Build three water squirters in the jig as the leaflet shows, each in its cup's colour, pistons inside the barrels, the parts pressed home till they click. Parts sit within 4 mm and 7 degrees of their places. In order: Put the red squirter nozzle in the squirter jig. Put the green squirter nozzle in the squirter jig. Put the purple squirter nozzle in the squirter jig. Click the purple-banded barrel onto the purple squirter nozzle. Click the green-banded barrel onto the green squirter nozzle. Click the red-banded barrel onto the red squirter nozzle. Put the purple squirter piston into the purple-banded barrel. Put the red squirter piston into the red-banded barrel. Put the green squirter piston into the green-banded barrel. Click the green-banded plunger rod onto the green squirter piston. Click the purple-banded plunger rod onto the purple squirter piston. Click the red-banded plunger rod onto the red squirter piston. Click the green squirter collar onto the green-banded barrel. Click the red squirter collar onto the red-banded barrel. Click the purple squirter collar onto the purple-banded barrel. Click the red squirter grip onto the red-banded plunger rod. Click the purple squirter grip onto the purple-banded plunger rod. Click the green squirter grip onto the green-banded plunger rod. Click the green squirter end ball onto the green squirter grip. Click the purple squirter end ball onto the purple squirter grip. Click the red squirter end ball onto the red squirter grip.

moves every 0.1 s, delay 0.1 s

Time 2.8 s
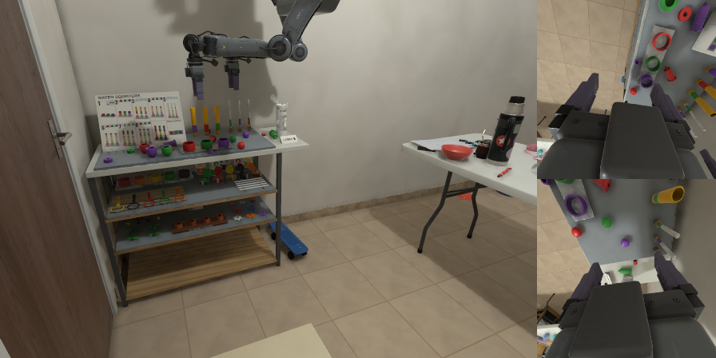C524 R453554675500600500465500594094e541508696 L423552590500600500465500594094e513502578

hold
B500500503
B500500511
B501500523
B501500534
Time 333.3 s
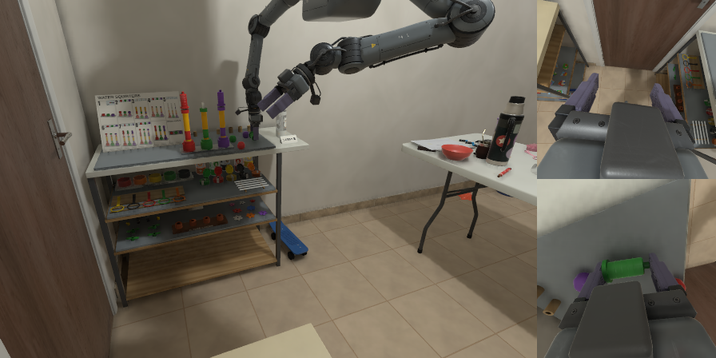C524 R481617654499600500522500402076e489477682 L497543465425562479473500596094e624487460

hold
R500503500
R500505501
R500505500
R500504501500499500518
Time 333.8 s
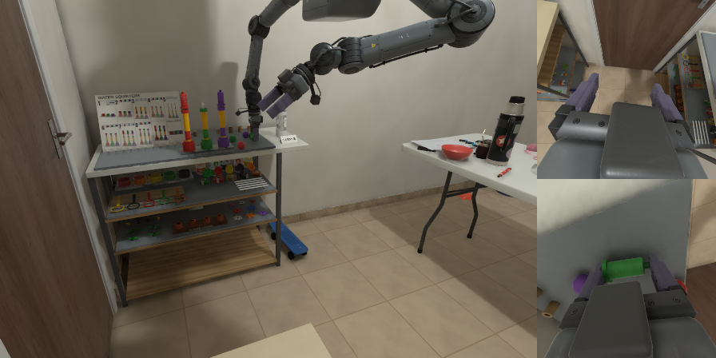C524 R481619654500600500522500402076e489478681 L497543465425562479473500596094e624487460

R500503500
R500502500
hold
hold
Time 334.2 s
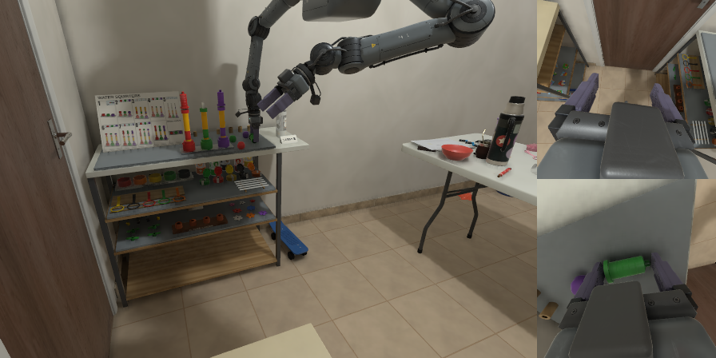C524 R481620654500600500523500403092e489479680 L497543465425562479473500596094e624487460

hold
hold
hold
hold
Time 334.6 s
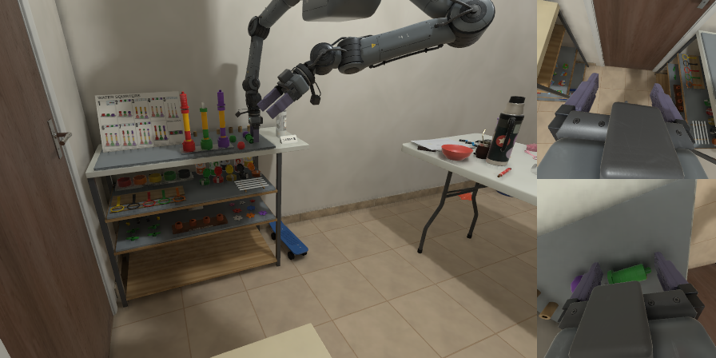C524 R481620654500600500523500403094e489479680 L497543465425562479473500596094e624487460

hold
hold
hold
hold
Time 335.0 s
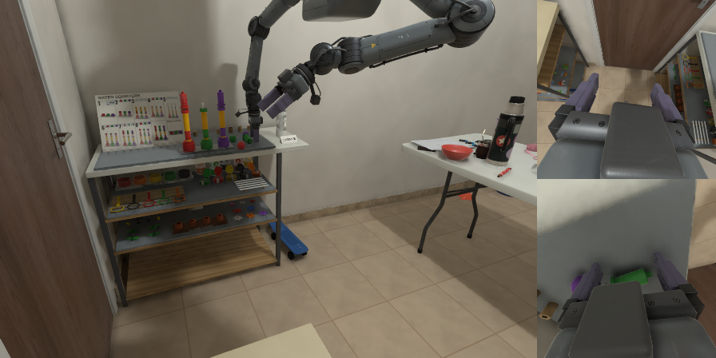C524 R481620654500600500522500403094e489479680 L497543465425562479473500596094e624487460

hold
hold
hold
R500494500
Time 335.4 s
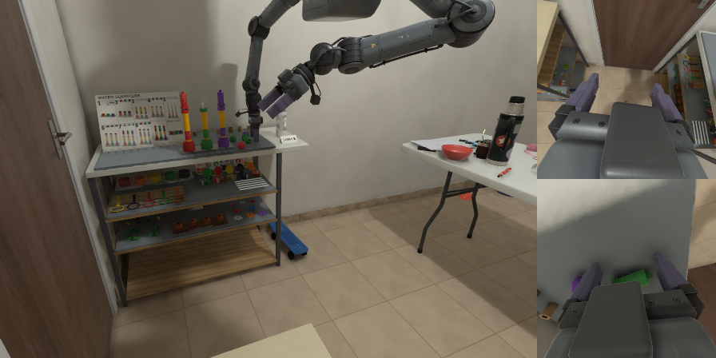C524 R481620654500600500522500403094e489479680 L497543465425562479473500596094e624487460

R500486500500501500500
R499477500499503501500
R499473500499506502460
R499476501500513504460
